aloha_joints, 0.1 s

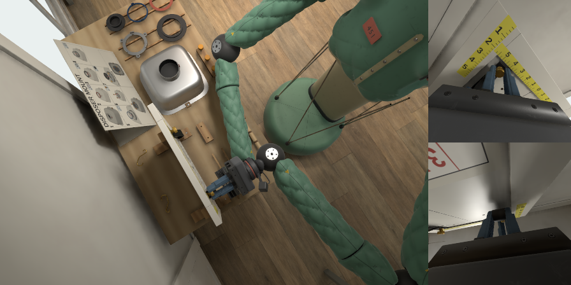R joints 44 15 -77 91 -91 -78 105, 785 118 298, 71 0 71, -1 100 0, 25. L joints 78 45 -99 125 -19 -83 -47, 786 118 386, 100 0 1, 0 -83 56, 18. Torso joints 783. Base. Camera 769 112 1261, -7 -14 -99, -86 51 -1
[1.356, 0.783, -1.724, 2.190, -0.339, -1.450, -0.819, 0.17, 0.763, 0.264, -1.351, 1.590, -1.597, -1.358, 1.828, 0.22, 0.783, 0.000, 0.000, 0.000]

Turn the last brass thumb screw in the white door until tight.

[1.480, 0.763, -1.862, 2.190, -0.297, -1.477, -1.211, 0.00, 0.761, 0.262, -1.349, 1.593, -1.594, -1.361, 1.817, 0.00, 0.782, 0.000, 0.000, 0.000]
